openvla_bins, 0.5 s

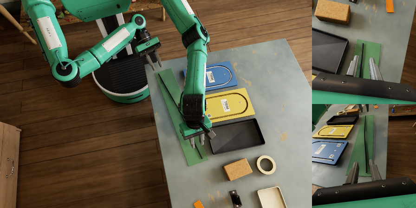R 6 -178 919, 45 87 19, -87 48 -14, 27. L 165 158 787, 20 74 64, -95 32 -8, 27. Camera 1685, -4 -34 -94

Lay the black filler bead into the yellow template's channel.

130 132 136 128 132 138 62 128 133 137 133 125 122 62
